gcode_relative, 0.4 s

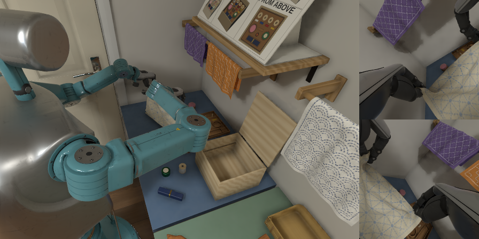R 620 -35 167, 23 0 -97, 97 -1 23, 0, tips 13 49 121, 22 52 124, 4 56 125. L 645 162 165, 23 -3 -97, -96 13 -23, 0, tips 13 -47 123, 22 -51 126, 4 -49 126. Base. Camera -18 -554 807, 59 46 -67, 63 -78 2

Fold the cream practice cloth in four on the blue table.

T1 G91 G1 X27.7 Y1.9 Z31.0 A-0.1 B-2.8 C0.9 S0.0
T2 G91 G1 X40.0 Y-0.3 Z30.7 A-0.3 B-2.8 C-3.3 S0.0
